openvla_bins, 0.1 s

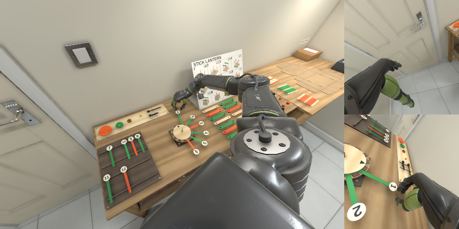R 43 -40 817, -6 67 74, -100 1 -10, 18, tips 15 30 124, 24 63 125, 7 63 125, -10 41 66, -22 39 60. L -571 305 79, 0 67 74, 66 56 -51, 96, tips 15 12 123, 21 -106 124, 4 -106 125, -13 -107 122, -28 -104 102. Base. Head -41 48. Camera 607, 0 -67 -74

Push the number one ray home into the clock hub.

128 129 127 128 127 127 48 128 128 128 128 128 128 128 128 128 128 128 128 128 128 128 128 128 128 128 128 128 255 128 128 128 128 128 128 128 128 128 128 128 128 128 128 128 128 128 128 128 128
